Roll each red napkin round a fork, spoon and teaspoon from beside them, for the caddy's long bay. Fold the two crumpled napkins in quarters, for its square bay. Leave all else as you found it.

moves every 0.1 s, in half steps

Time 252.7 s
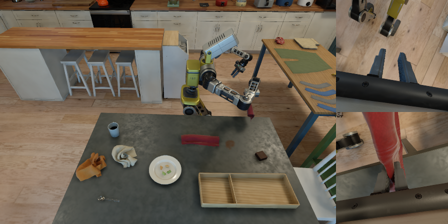C542 R665773573500600500599500489010e627721512 L650763661451587493480496598026e637716725

B509500500
B522500500
B536500500
B548500500
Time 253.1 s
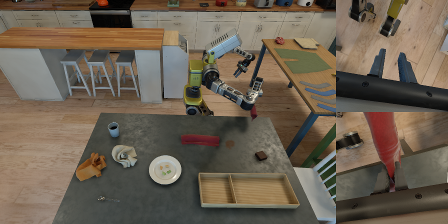C542 R674773572500600500599500489010e635721511 L658763661451587493480496598026e646716724

B555500499
B559500499
B560500500
B557500500
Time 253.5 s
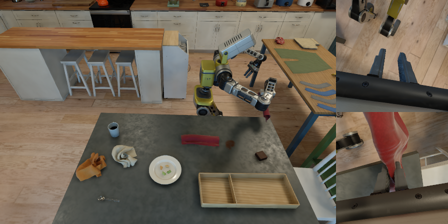C542 R696773571500600500599500489010e661721510 L681763659451587493480496598026e671716722

B550500500
B540500500
B528500500
B515500500
